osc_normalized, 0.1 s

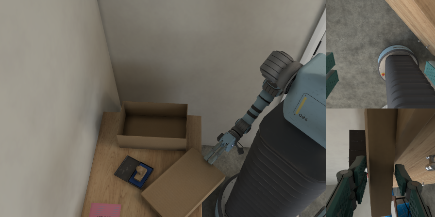R 262 -251 22, 99 5 -16, -16 -1 -99, 43. L 552 212 273, 0 0 -100, 0 -100 0, 120. Camera 810 97 1307, -37 -45 -82, -75 66 -2

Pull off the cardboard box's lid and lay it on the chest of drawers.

[0.000, 0.000, 0.000, 0.000, 0.000, 0.000, 0.09, 0.000, 0.000, 0.000, 0.000, 0.000, 0.000, -1.00]
